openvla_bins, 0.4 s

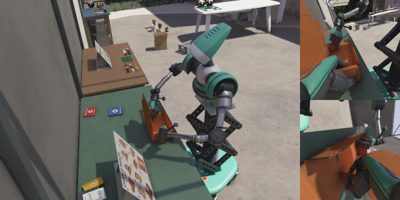R 8 145 1835, -48 86 19, 44 42 -79, 0, tips 16 34 107, 20 48 107, 6 45 63, -10 43 56, -22 42 51. L 139 251 1649, 44 57 69, 37 59 -72, 5, tips 15 -30 125, 21 -49 124, 4 -51 124, -13 -52 122, -28 -63 109. Base. Camera 1122, -8 -85 -53

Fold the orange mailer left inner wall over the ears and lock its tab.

126 126 127 128 128 128 0 128 128 128 128 128 128 128 128 128 128 128 128 128 128 128 123 119 122 123 116 152 0 128 128 128 128 128 128 128 128 128 128 128 128 128 128 128 128 128 128
